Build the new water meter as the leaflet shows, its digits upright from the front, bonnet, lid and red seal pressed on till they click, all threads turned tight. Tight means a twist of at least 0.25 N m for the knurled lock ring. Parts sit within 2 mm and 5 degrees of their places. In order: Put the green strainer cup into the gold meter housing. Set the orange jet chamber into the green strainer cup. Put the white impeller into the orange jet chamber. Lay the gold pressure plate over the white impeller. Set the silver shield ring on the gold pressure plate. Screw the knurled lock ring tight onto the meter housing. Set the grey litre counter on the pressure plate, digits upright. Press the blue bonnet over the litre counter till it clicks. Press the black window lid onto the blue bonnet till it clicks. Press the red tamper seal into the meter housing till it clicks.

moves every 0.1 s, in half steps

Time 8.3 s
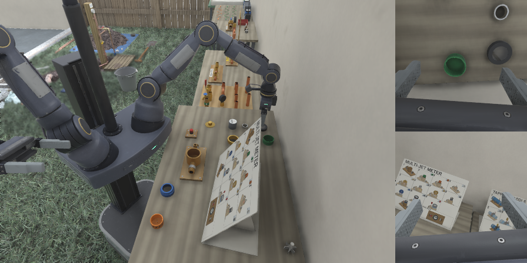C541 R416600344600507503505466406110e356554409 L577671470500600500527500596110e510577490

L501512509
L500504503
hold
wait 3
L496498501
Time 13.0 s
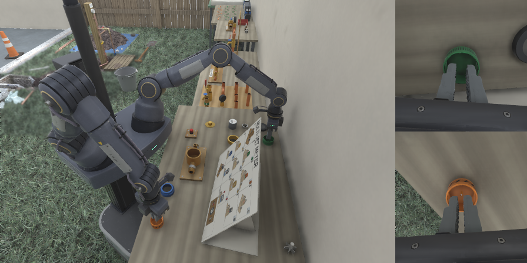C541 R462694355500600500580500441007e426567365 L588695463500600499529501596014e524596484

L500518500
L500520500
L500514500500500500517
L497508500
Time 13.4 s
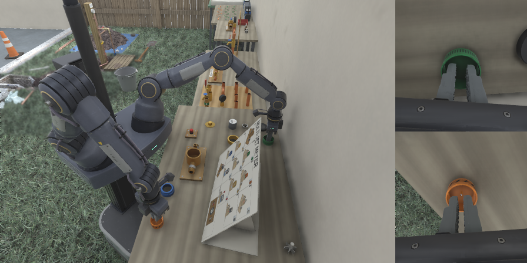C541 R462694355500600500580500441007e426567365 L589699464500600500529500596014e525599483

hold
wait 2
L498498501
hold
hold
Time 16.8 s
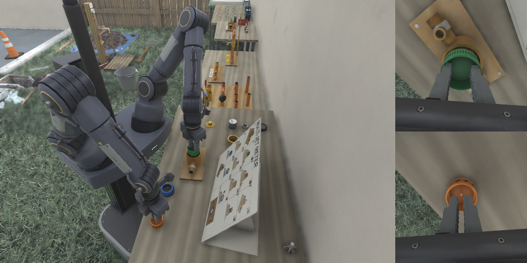C541 R462694355500600500580500441007e426567365 L495680428500600500568500427026e496563481

hold
hold
L499504498
L499508498
L499512498
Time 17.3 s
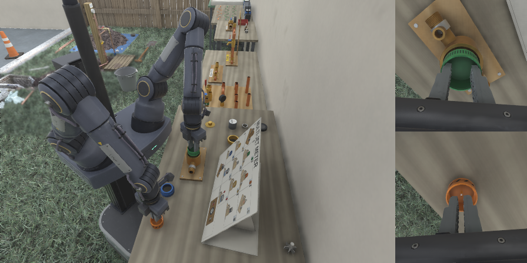C541 R462694355500600500580500441007e426567365 L495681428500600500569500427026e497564480

L499514498
L498520501
R498500501 L498528501
R500506500 L498532501
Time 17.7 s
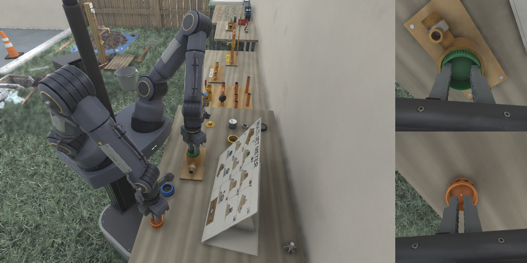C541 R462695355500600500580500441007e426567365 L495686428500600500569500427026e500566477

R500512500 L498530501
R500516500 L498526501
R498516501 L498518501
R498514501 L498512501
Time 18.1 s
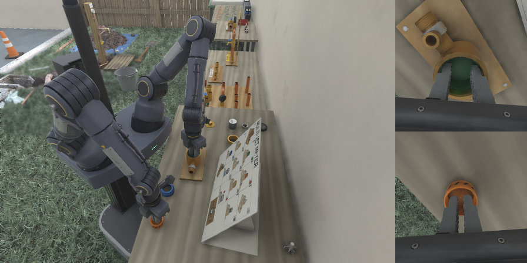C541 R462698355500600500580500441007e428569364 L495691428500600500569500427026e502569472

R498512501500502500516 L498508501500500500490
R498508501 L498504501
L498502501
R498500501
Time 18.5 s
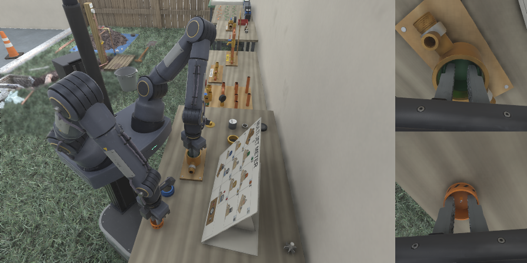C541 R462700355500600500580500440017e430570364 L495693428500600500569500427017e503570471

hold
hold
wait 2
R502478510500498500500 L498466501
R508456521 L502430503502502499523
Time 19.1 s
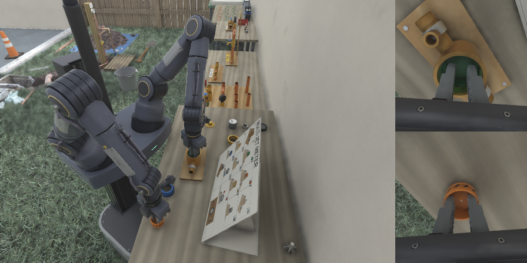C541 R463697356500600500580500441018e429569364 L495688428500600500568500427016e502568473

R517448545499496498500 L520414515504506495500
R527454562500494500500 L543420526507512493500
R532460573500492500500 L569440539509520489500
R533466575500490500500 L586464549511526485500
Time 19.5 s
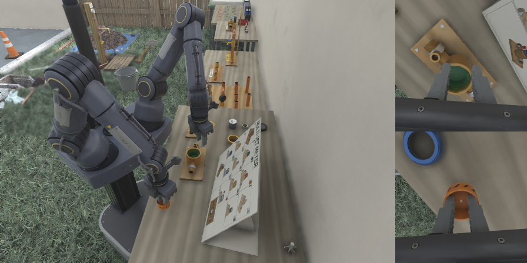C541 R468688367500600500583500444018e426563373 L504674433506600504562500421028e493561486

R531470576500490500500 L597482554514532478500
R533472577500488500500 L598490556516540474500
R534476579502488499500e510498532 L600498554514544471500
R534478579502490499500e514500530 L600502552513546466500
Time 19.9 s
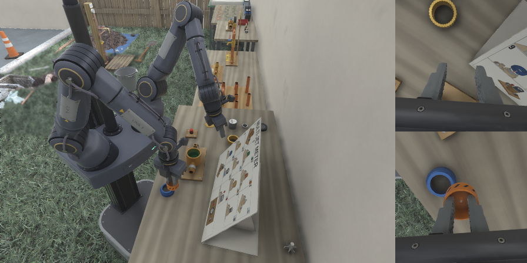C541 R475682384500600500587500451018e428561382 L526672444525596510537500407039e491561491

R535480578500492500500e517502535 L596506550510546466500
R533482577 L591506546506542467500
R535484581500498500500 L593508545503538469500
R535486581 L589510543502534474500
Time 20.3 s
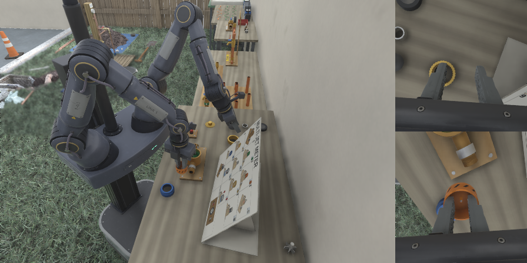C541 R484678403500600500589500455018e432562391 L549674456552586502504500400039e491561494

R535488581 L587514544501528480500
R535490581 L586516545498522484500
R533496577 L570514536498516487500
R530500574502498499500 L554510528499510491500
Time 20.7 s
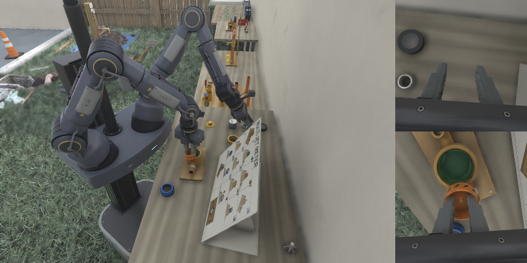C541 R492677421500600500589500455018e437565401 L567677465560580494489500401039e496566498

R522508555 L526504513499504496500
R515514538
R505512518 L499496498
hold
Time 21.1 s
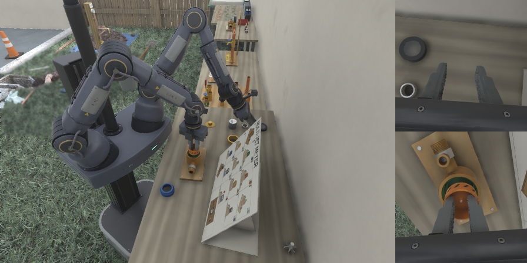C541 R495680428500600500589500455018e441568407 L569677466561579493488500401039e498567499

hold
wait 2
R496502501
R494506502
R494510502
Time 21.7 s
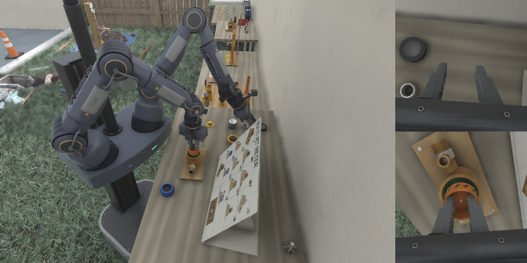C541 R495680428500600500589500455018e441568407 L569677466561579493488500401039e498567499

R496514501
R497522500
R497528500
R497528500
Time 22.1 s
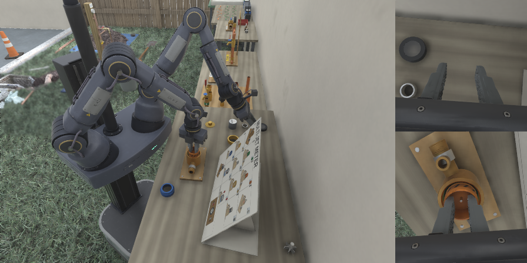C541 R495684428500600500589500455018e443570408 L569677466561579493488500401039e498567499

R497526500
R496524498
R496520498
R497514500
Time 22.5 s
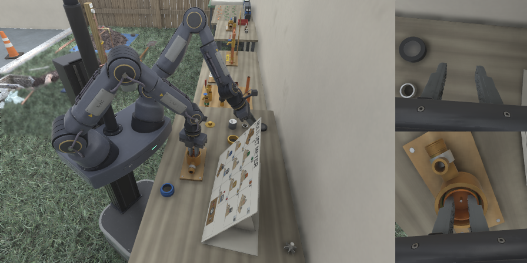C541 R495690428500600500589500455018e446573409 L569677466561579493488500401039e498567499

R497506500500500500491
R499502498
hold
R498500501
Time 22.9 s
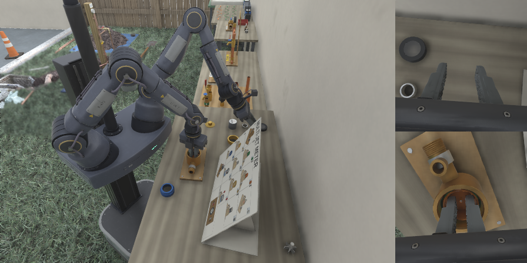C541 R495692428500600500589500455012e447574409 L569677466561579493488500401039e498567499

hold
hold
hold
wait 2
R497468500e486486488
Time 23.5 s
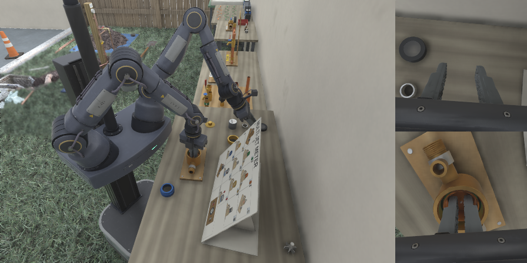C541 R495692428500600500589500455008e447574410 L569677466561579493488500401039e498567499

R498436497502502499523e471468479
R495416486507510495500e455456463
R492412474514518492500
R490418455522528487500
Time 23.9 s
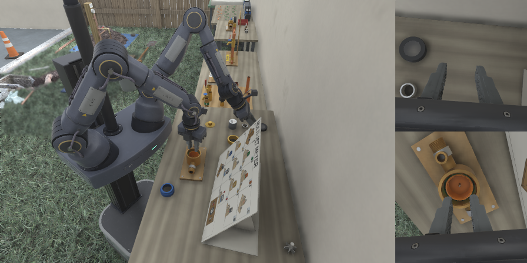C541 R494676425503600505586500449030e437565402 L569677466561579493488500401039e498567499

R490426441528536480500
R491434435530542474500
R491436435532546470500
R493434431530546466500
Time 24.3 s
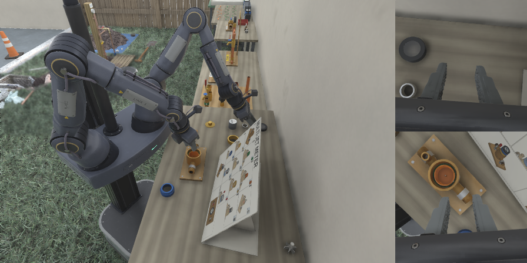C541 R493663414522595521570500428031e418556384 L569677466561579493488500401039e498567499

R493432431524542468500
R492430433518536473500
R490432434511528478500
R490440441507518485500
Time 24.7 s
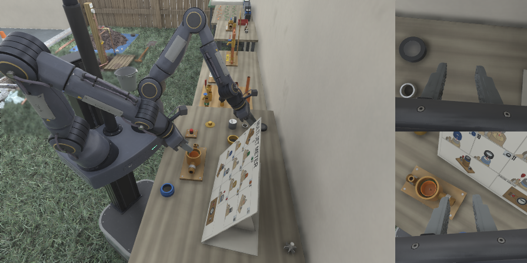C541 R492648399550583526545500411031e397552376 L569677466561579493488500401039e498567499

R491452453505512489500
R496472473
R497492492
hold
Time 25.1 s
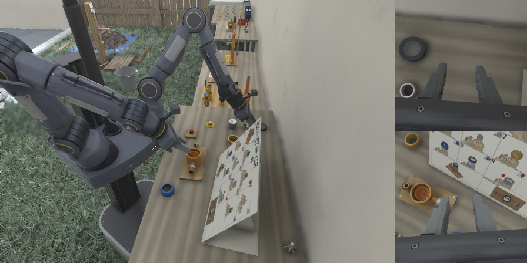C541 R491640390557579524539500408031e390552375 L569677466561579493488500401039e498567499

hold
hold
B500497506
B500493516
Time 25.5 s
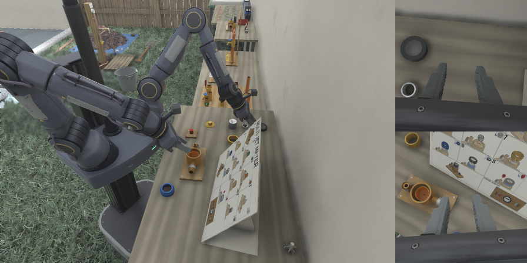C541 R491640391557579524540500408031e391552375 L569677468561579494489500401039e497567499

B501487528
L496498498 B502482539
B502478549
B502474558
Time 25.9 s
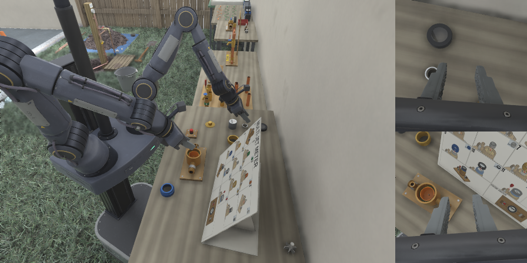C541 R494640394554579530549500413031e395552368 L563678479561579500500500400039e488567503

B503471565
B504468571
B504467574
B504466577
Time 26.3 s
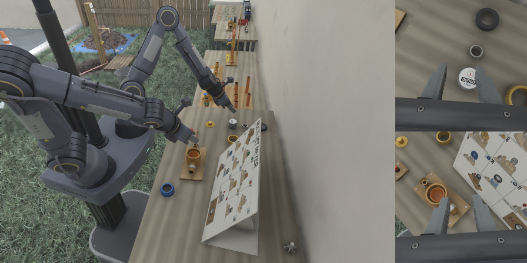C541 R497640403545579542568500427031e406552355 L544677501560579515523500403039e469567507

B504465579
R494498499 B504465578
B504466575
B504469569
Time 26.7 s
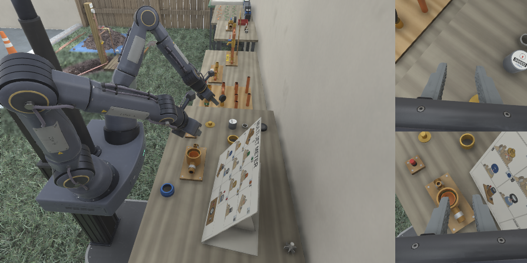C541 R498640412534579551583500445031e421552345 L521677519555579528545500411039e446567507

B503472563
B502476554
B502479547
B502485535
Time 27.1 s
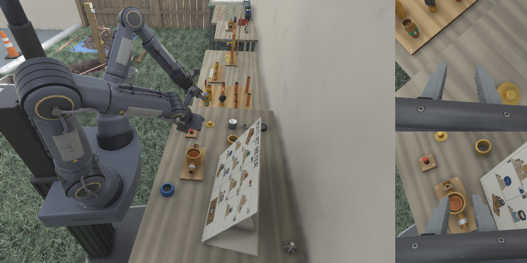C541 R498640418526579556591500458031e433552340 L504677527550579536559500419039e431567503

B501489526
B500494513
hold
hold
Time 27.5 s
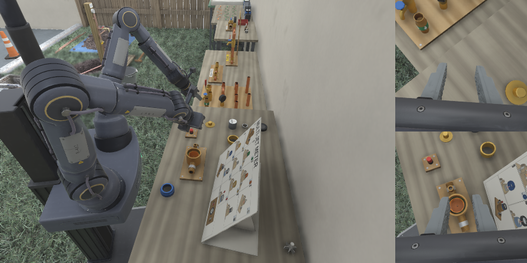C541 R497640420524579557592500462031e437552339 L500677529548579538561500421039e426567502

hold
hold
hold
R501460494 L511510470500502500500
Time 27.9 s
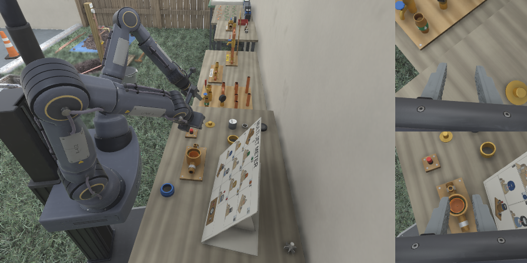C541 R497639420523579557592500462031e437552339 L500677529548579538561500421039e427567502

R507418493 L525524441500506500500
R517398483 L536534419500508500500
R529400475 L539540413502510499500
R547408462 L543546411
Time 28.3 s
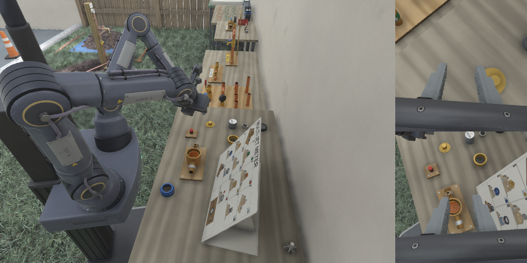C541 R502620417524579557592500462031e430552334 L507685513550579535557501418039e436573504

R560424453 L540548418499504498500
R574444443 L533544433
R580470436 L523534457
R582492432 L511520478
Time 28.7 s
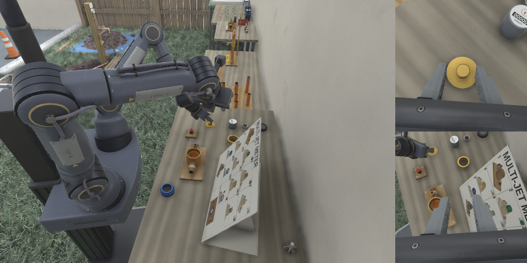C541 R517608405524579557592500462031e434552335 L515694499552579534555500417039e449582504

R585508430
R584520428 L499498498
R581528431
R580534429500502500500
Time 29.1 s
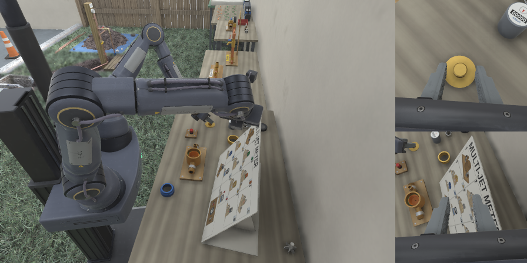C541 R538613388523579557592500462031e446555337 L516695498552579534555500417039e450583504

R577538429500504500500
R574542428500508497500
R571544428500512497500
R572546425502516499500
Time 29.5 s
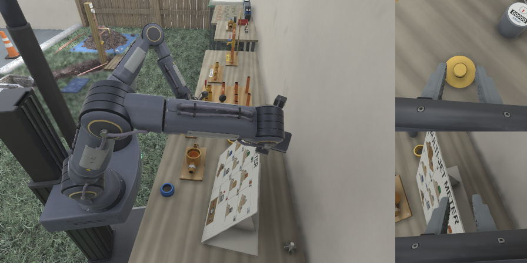C541 R555622372527578556590500456031e459562337 L516695498552579534555500417039e450583504

R569546422502520499500
R567548418502524499500
R563550419503528498500
R559554417503530498500
